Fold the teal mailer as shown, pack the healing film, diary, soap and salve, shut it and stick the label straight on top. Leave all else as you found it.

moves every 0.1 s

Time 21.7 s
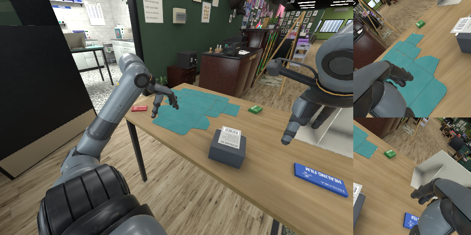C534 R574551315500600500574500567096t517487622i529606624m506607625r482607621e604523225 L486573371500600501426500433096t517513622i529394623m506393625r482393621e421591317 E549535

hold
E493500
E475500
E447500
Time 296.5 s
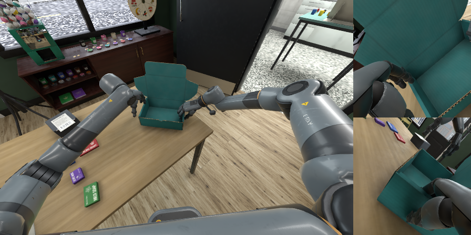C550 R513649375484599501401484506003t518554621i526574624m506574624r485573621e581558313 L446624370498600492481491402090t517506623i528401625m506398625r483401621e403595272 E494550

R502501497500497499500 L475488493501498500500m500502500
R502501496500497499500 L472490488502495500500
R502500495500497499500 L470493482504491500500
R501499495500497498500 L467496478506489500500
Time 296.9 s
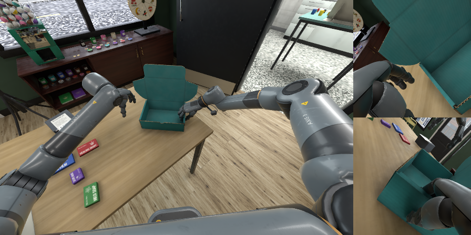C550 R514650373487599500401487502003t518554621i526574624m506574624r485573621e581557313 L434619365499600495489495401089t517506623i528401625m506400624r483401621e397594264 E494550

R501499495500497497500 L466499477507487500500
R500500495501496496500 L465500476506486500500
R500500495501496497500 L465499476506487500500
R500500495500497497500 L466499476507487500500
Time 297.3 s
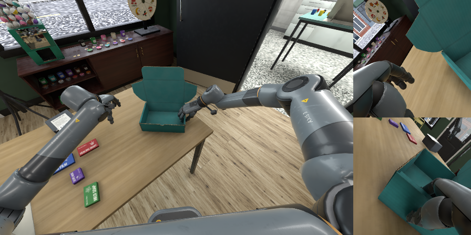C550 R514650371492600500400492496003t518554621i526574624m506574623r485573621e580555314 L419618355498600505508505401089t517506623i528401625m506400624r483401621e391597247 E494550

R501501495500497497500 L468499478506488500500
R500500496500497497500 L475500482504490500500
R500500497500498498500 L482500488503493500500
R500500499500499499500 L491500494502496500500
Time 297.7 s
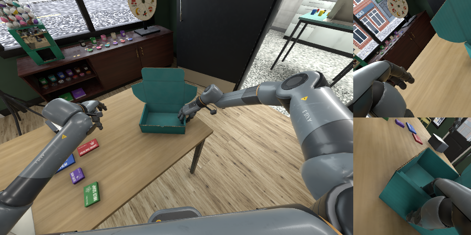C550 R514650370496600500400496493003t519554621i526575624m506573623r485572620e579553315 L408618347497599512522513403089t517506623i528401625m506400624r483401621e390598234 E494550

L497500498
hold
L500500500
Rt502521488i500484496m500493498r500498500
hold
R501500499 L500500499
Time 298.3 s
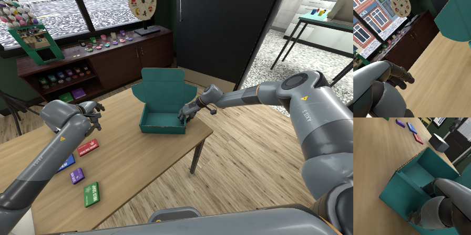C550 R514650369496600500400496492003t518554621i526574624m506573623r485572621e579553315 L406618346497599513524514404089t517506623i528401625m506400624r483401621e390598233 E494550

Ri500484497 L500499498
R501500499
hold
hold
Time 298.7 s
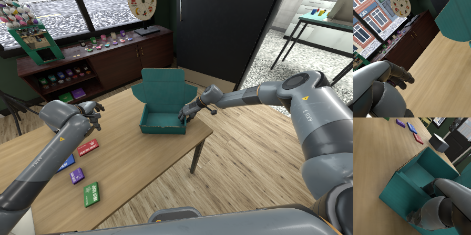C550 R515650369496600500400496492003t518554621i526574624m506573623r485572621e579553314 L406618346497599513524514404089t517506623i528401625m506400624r483401621e390598232 E494550

Rt503519490i500485497m500494498
Rt501509496i500493499m500497499r500499500
Rt500499500i500501500m500501500r500501500
hold
Rt500499499i500502500m500502500r500502500
Rt500499499i500502500m500502500r500503500
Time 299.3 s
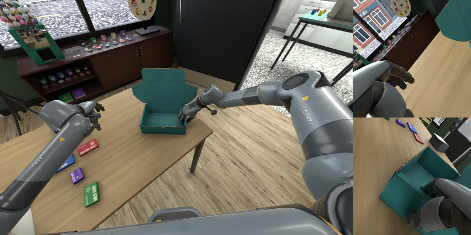C550 R515650369496600500400496492008t518551622i526577625m506575623r485573621e579553314 L406618346497599513524514404089t517506623i528401625m506400624r483401621e390598232 E494550

Rt500497500i500504500m500504500r500504500
Rt499480501i501509500m500510501r499509500
Rt500473502i501512500m500513501r499512500
Rt499472502i501508500m500509501r499508500
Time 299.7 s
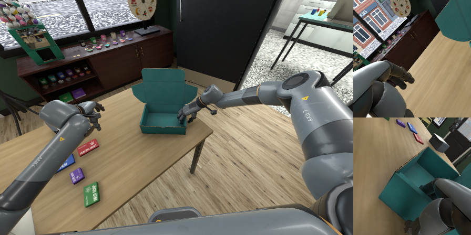C550 R515650369496600500400496492034t517535623i527586625m506585624r484583621e579553314 L406618346497599513524514404089t517506623i528401625m506400624r483401621e390598232 E494550

Rt499482501i500502500m500503500r500502500
Rt499490500i500497500m500498500r500498500
Rt500496500i500496500m500497500r500497500
Ri500496500m500496500r500496500
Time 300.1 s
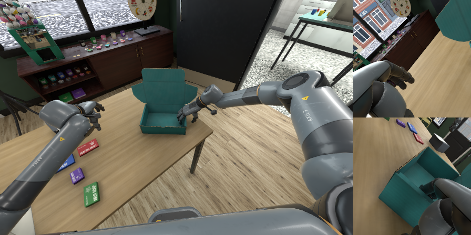C550 R515650369496600500400496492053t516517624i527587625m506587625r484585621e579553314 L406618346497599513524514404089t517506623i528401625m506400624r483401621e390598232 E494550

Ri500496500m500496500r500496500
Ri500496500m500495500r500495500
Ri500495500m500495500
Ri500495500m500495500
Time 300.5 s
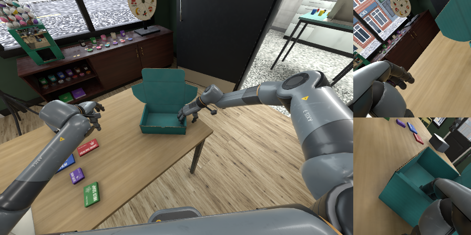C550 R515650369496600500400496492048t517516624i527581625m506581625r485579621e579553314 L406618346497599513524514404089t517506623i528401625m506400624r483401621e390598232 E494550

Rr500499500
hold
hold
R499500500
R498500500
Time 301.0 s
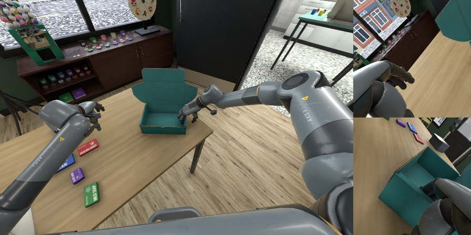C550 R515650369496600500400496492045t517516624i526578625m506578625r485578621e579553314 L406618346497599513524514404089t517506623i528401625m506400624r483401621e390598232 E494550

hold
R498499500
hold
R498498500
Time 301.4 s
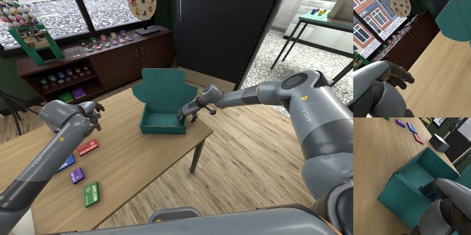C550 R514650369496600500400496492045t517516624i526578625m506578625r485578621e579553315 L406618346497599513524514404089t517506623i528401625m506400624r483401621e390598232 E494550

R498491499500502500500
R498483499500503500500
R499475500500504500500
R499470499500505500500
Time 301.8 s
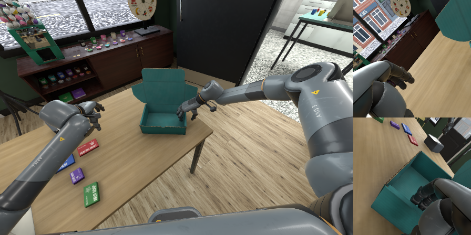C550 R513642369496600500400496497045t517516624i526578625m506578625r485578621e581547314 L406618346497599513524514404089t517506623i528401625m506400624r483401621e390598232 E494550

R502469499500506500500
R506473499499505500500
R509484499499503500500
R512496499
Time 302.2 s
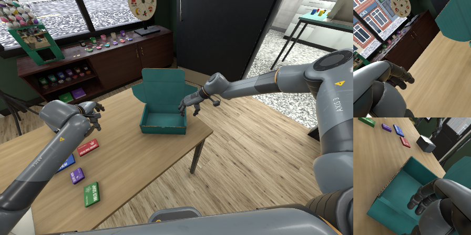C550 R515632369496600500400496503045t517516624i526578625m506578625r485578621e585539312 L406618346497599513524514404089t517506623i528401625m506400624r483401621e390598232 E494550

R510505500
R505511500500500500500
R502512500
R501511500
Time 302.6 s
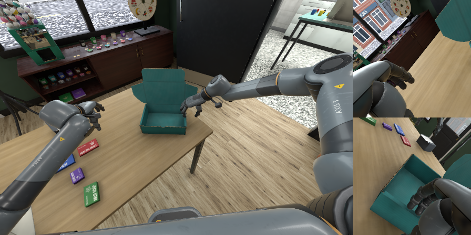C550 R518635369496600500400496504044t517516624i526578625m506577623r485578621e587540311 L406618346497599513524514404089t517506623i528401625m506400624r483401621e390598232 E494550

R502511500
hold
R503506500m500502502
R503501499
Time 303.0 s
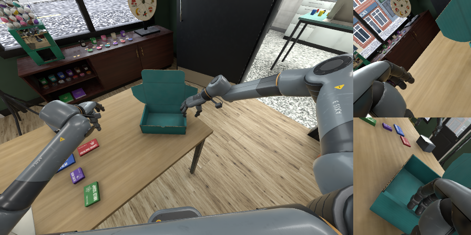C550 R518635369495600501400495503045t517516624i526578625m506577624r485578621e587541311 L406618346497599513524514404089t517506623i528401625m506400624r483401621e390598233 E494550

R506493499499503498500m500502502
R511485498499507499500m500501502
R516481496500514500500m500499500
R522484493500521500500
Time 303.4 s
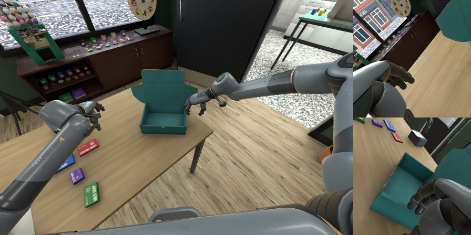C550 R524629367496600501402496519045t517516624i526578625m506578625r485578621e592535307 L406618346497599513524514404089t517506623i528401625m506400624r483401621e390598232 E494550

R526489492500526499500m500499499
R527493492500528500500
R525496492500529500500
R523498492500529500500
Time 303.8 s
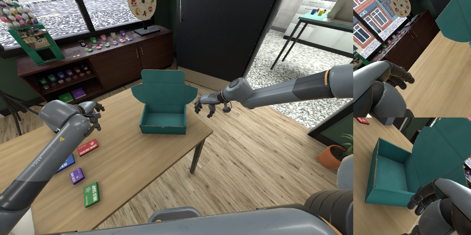C550 R535626364497600502419496558045t517516624i526578625m506578625r485578621e602527297 L406618346497599513524514404089t517506623i528401625m506400624r483401621e390598232 E494550

R522500491500529500500
R521501491500529500500
R520501491500528499500e504487489
R519502492500527499500e507494489
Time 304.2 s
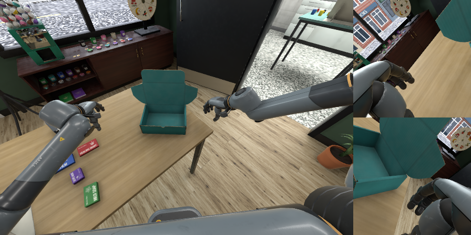C550 R543626361497600503447496585045t517516624i526578625m506578625r485578621e605521291 L406618346497599513524514404089t517506623i528401625m506400624r483401621e390598232 E494550

R517503492499522499500e508501490
R512502494500516499500e508504492
R507501497500509499500e504502496
Re501501499 L500500500
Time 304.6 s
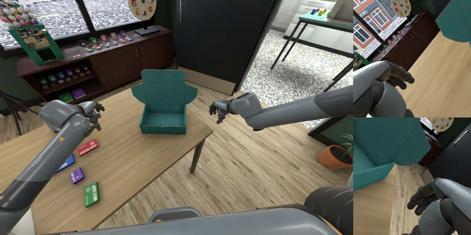C550 R549627359499600503470496595045t517516624i526578625m506578625r485578621e608522288 L406618346497599513524514404089t517506623i528401625m506400624r483401621e389598232 E494550

R500500500500501500500
hold
hold
Re504505498
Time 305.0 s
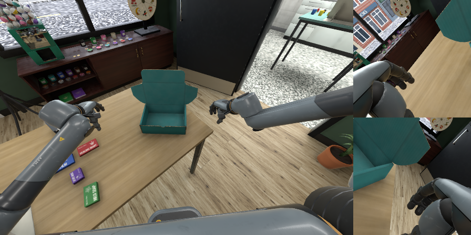C550 R549627359499600503471496596045t517516624i526578625m506578625r485578621e609522288 L406618346497599513524514404089t517506623i528401625m506400624r483401621e390598232 E494550

Re508512495
Re511517492
R500500500e512519491
Re510518492
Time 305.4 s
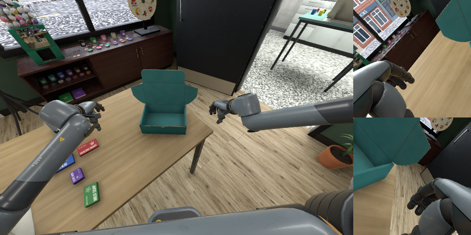C550 R549627359499600503471497596045t517516624i526578625m506578625r485578621e613529285 L406618346497599513524514404089t517506623i528401625m506400624r483401621e390598232 E494550

Re508517493
R499500500500499500500e509517492
Re507517493
Re507517493 Le498498500
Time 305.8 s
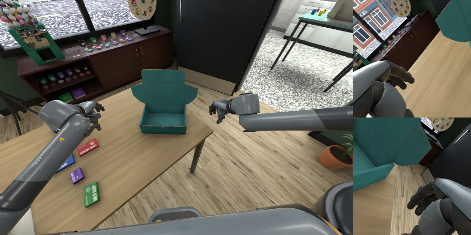C550 R549627359499600503471497595045t517516624i526578625m506578625r485578621e616536282 L406618346497599513524514404089t517506623i528401625m506400624r483401621e390598232 E494550

Re506518493
Re506516493
Re505518493
R499500499e505517493
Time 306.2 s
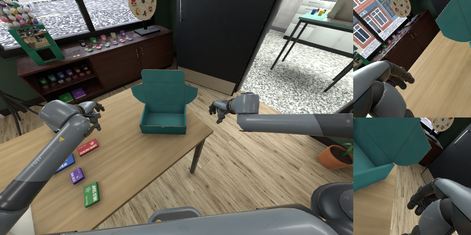C550 R549627359499600503471497596045t517516624i526578625m506578625r485578621e619543279 L406618346497599513524514404089t517506623i528401625m506400624r483401621e389597232 E494550

Re504519493
Re504519494
R499500500e502522494
Re502525492
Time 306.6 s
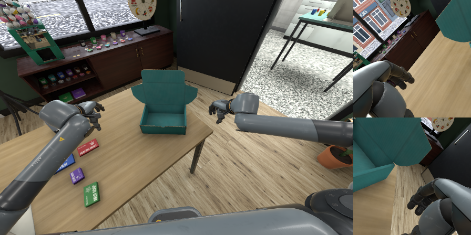C550 R549627359499600503471497596045t517516624i526578625m506578625r485578621e621552275 L406618346497599513524514404089t517506623i528401625m506400624r483401621e389597232 E494550

Re501526492
R499500500e500527492
Re498531491
Re496536489
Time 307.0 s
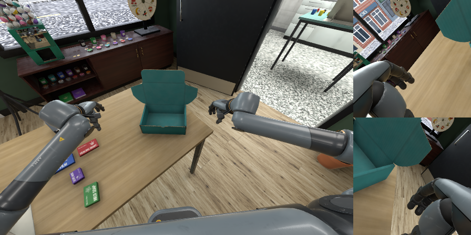C550 R549627359499600503471497596045t517516624i526578625m506578625r485578621e621564271 L406618346497599513524514404089t517506623i528401625m506400624r483401621e389597232 E494550

R499500500e493539489
R499500500500499499500e490541488
Re489536490
R500500500500500500500
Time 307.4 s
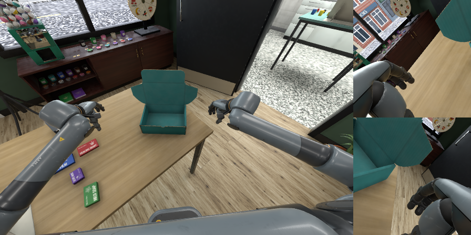C550 R549627359499600503471497596045t517516624i526578625m506578625r485578621e617580266 L406618346497599513524514404089t517506623i528401625m506400624r483401621e389597232 E494550

hold
hold
hold
R500497500 L500498500
R500491500e499494499 L500492500e500491500
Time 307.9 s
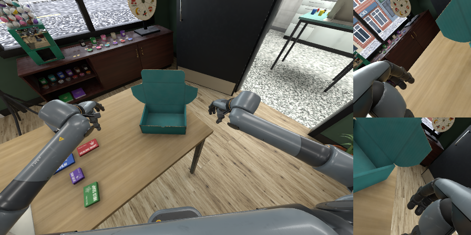C550 R549626359499600503471497596045t517516624i526578625m506578625r485578621e617581266 L406617346497599513524514404089t517506623i528401625m506400624r483401621e389597232 E494550

R500484500e498486499 L500483500e500482500
R500478500e499479500 L500477499e500478500
R500473499e501476501 L500473499e499478501
R500475500e501478501 L500476500e499479501
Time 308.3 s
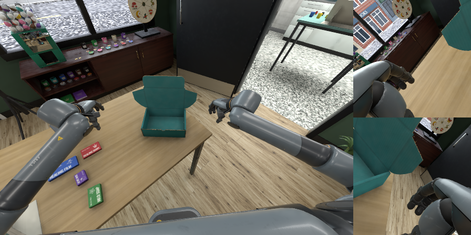C550 R549625359499600503471497596045t517516624i526578625m506578625r485578621e617582266 L406616346497599514524514404089t517506623i528401625m506400624r483401621e389598233 E494550

R500480500e500480500 L500480500e500480501
R500482500e500481500 L500482500e501481500
R500480500e500480500 L500480500e500480500
R500480500e500480500 L500480500e500480500
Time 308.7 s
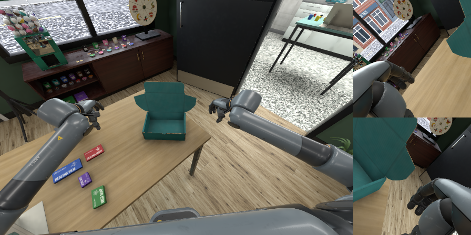C550 R549625359499600503471497596045t517516624i526578625m506578625r485578621e617582266 L407616346497599513524514404089t517506623i528401625m506400624r483401621e389598233 E494550

R500483500e499481499 L500483500e501480499
R500489500e499485499 L500489500e501484498
hold
hold
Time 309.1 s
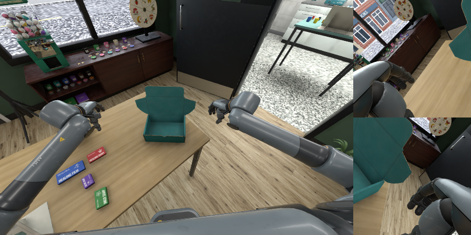C550 R549627359499600503471497596045t517516624i526578625m506578625r485578621e617582266 L406618346497599513524514404089t517506623i528401625m506400624r483401621e389597232 E494550

hold
hold
hold
L493505494500498500500
L485511488499496500500
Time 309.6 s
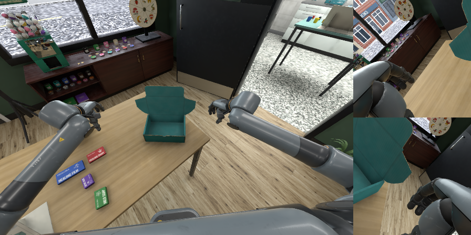C550 R549627359499600503471497596045t517516624i526578625m506578625r485578621e617582266 L406618345497599513525514404089t517506623i528401625m506400624r483401621e389597231 E494550

L476519482498494499500
L469524477498492499500
L466527473498491499500
L465528472498491499500
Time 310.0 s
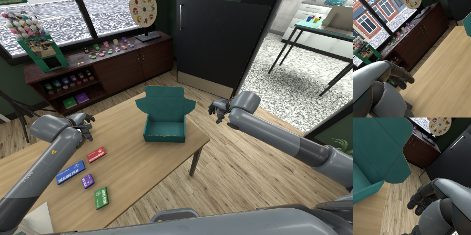C550 R549627359499600503471497596045t517516624i526578625m506578625r485578621e617582266 L393628335497599510536511407089t517506623i528401625m506400624r483401621e391598219 E494550

L464528471498491499500
L464526471498490499500
L464525470498490499500
L465525470497490499500
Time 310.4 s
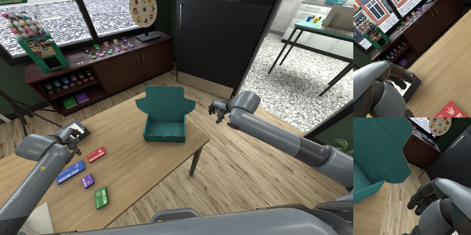C550 R549627359499600503471497596045t517516624i526578625m506578625r485578621e617582266 L377640321498600507549507413089t517506623i528401625m506400624r483401621e394598207 E494550

L466527471497491500500
L467529472498491500500
L472532476498492499500
L478534480498494499500e507503494
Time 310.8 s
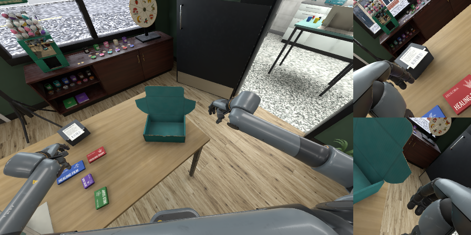C550 R549627359499600503471497596045t517516624i526578625m506578625r485578621e617582266 L364653309498600503560503420089t517506623i528401625m506400624r483401621e398598200 E494550

L486530487499496500500e506504498
L493523494
L497512498
hold
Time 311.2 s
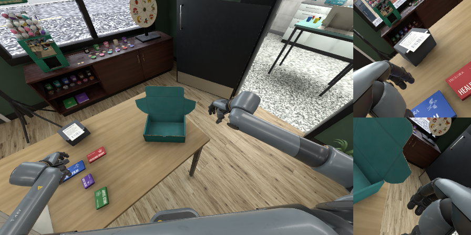C550 R549627359499600503471497596045t517516624i526578625m506578625r485578621e617582266 L360663305499600502563502423089t517506623i528401625m506400624r483401621e400600200 E494550

hold
hold
hold
L500505500t500494500i500505500m500505500r501506500
L499511500
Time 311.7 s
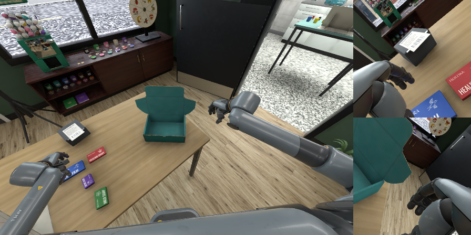C550 R549627359499600503471497596045t517516624i526578625m506578625r485578621e617582266 L359664305498600502563503423086t517504623i528402625m506402624r483402621e400600200 E494550

L498518499t500494500i500505500m500505500r501506500
L497523499t500494500i500505500m500505500r501506500
L497525499t500494500i500505500m500505500r501506500
L497524499t500494500i500505500m500505500r501506500
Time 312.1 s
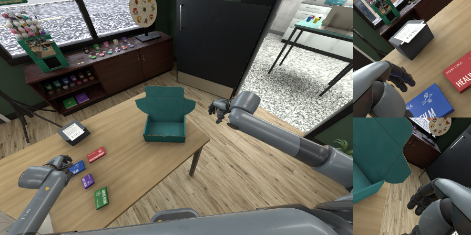C550 R549627359499600503471497596045t517516624i526578625m506578625r485578621e617582266 L358673304498600502563502423070t517496623i528410625m506409624r484411621e402603202 E494550

L498520499t500494500i500505500m500505500r501506500
L498513500t500495500i500505500m500505500r500505500
L499507500t500495500i500505500m500505500r500505500
Lt500495500i500505500m500505500r500505500
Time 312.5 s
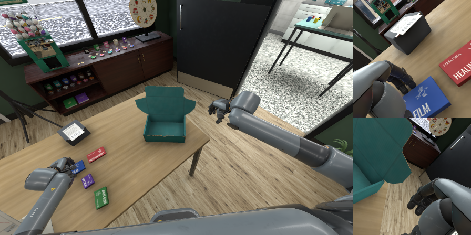C550 R549627359499600503471497596045t517516624i526578625m506578625r485578621e616582266 L357679304498600502563502422060t517492623i527416625m506415624r484417621e403605205 E494550

Lt500494500i500505500m500505500r500501500
Lt500500501i500499500m500505500r500499500
Lt500498500i500501500m500499500r500500501
Lt500490500i500504500m500501500r500501500
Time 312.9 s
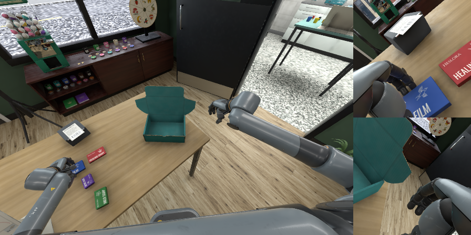C550 R549627359499600503471497596045t517516624i526578625m506578625r485578621e616582266 L357678305499600502563502422058t517492624i527417625m506419625r484418621e403605205 E494550

Lt501482498i499509499m500503499r500502500
Lt501477498i499511499m500506499r500503500
Lr500503500
Lt501477497i499511499m500506499
hold
Lr500503500
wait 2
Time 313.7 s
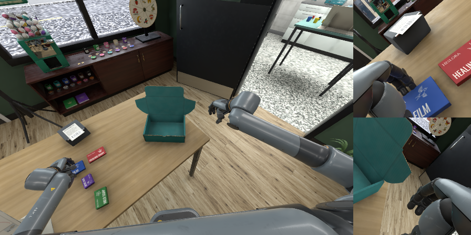C550 R549627359499600503471497596045t517516624i526578625m506578625r485578621e616582266 L357679304499600501563502422055t517491623i527419625m506419624r484419621e403605205 E494550

hold
hold
R498500501
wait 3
L499496500
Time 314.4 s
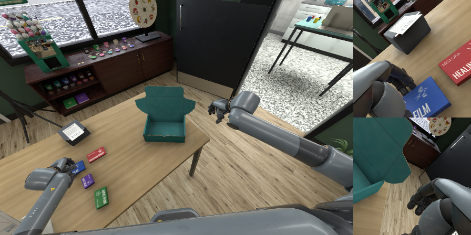C550 R549627359499600503471497596045t517516624i526578625m506578625r485578621e616582266 L357678304499600501563502423055t517490623i527419625m506419624r484419621e403605205 E494550

L499488500
L499475500
R500500500 L500464499e489485489
L502458499e487482489
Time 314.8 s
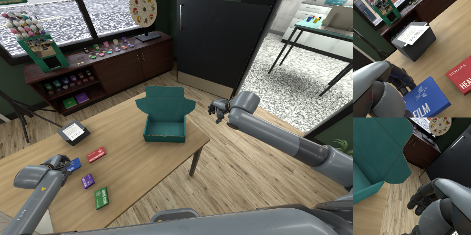C550 R549627359499600503471497596045t517516624i526578625m506578625r485578621e617582266 L357666304498600502563503423055t517490623i527419625m506419624r484419621e401601201 E494550

L504457501
L512463507500502500500
L522472513500504500500t503478498
L533482519500506500500
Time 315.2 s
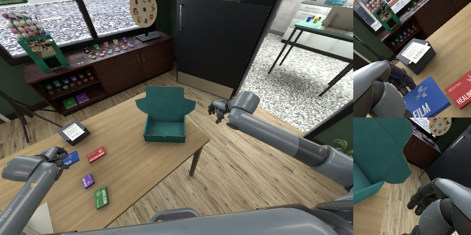C550 R549627359499600503471497596045t517516624i526578625m506578625r485578621e617582266 L363653307498600503561503421055t517490623i527419625m506419624r484419621e398597199 E494550

L542490523500507500500
L545495525499507500500
L546496526500507500500e498509521
L546496526500508499500e499509522
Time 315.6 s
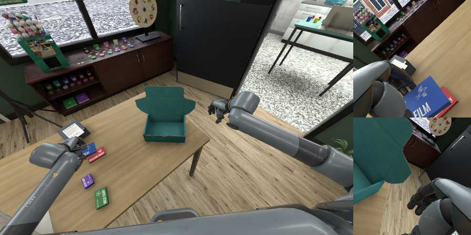C550 R549627359499600503471497596045t517516624i526578625m506578625r485578621e616582266 L381650318498600502552503415055t518490624i527419625m506419624r484419621e397601206 E494550

L546497525500508499500e502511524
L546498525500508500500e505512525
L547498524500508500500t501478497r500503499e506512527
L547499524500507500500e508511528
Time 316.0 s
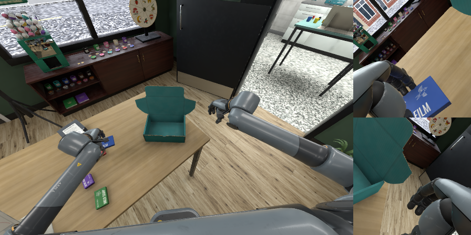C550 R549627359499600503471497596045t517516624i526578625m506578625r485578621e617582266 L402649330499600502542502409055t518490624i527419625m506419624r484420621e399606217 E494550

L546500524501507500500e509511529
L546499525501508499500
L547499524500508499500
L546499523500508500500
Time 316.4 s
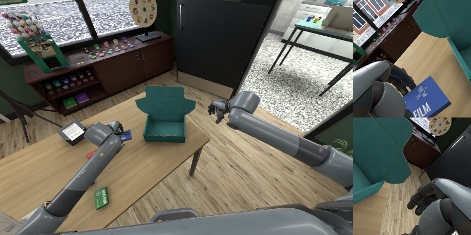C550 R549627359499600503471497596045t517516624i526578625m506578625r485578621e617582266 L425649342499600502530502405055t518490624i527419625m506419624r484420621e404610231 E494550

L547499523500508500500
L547499523500507500500
L547499523501507500500
L547500523501508500500
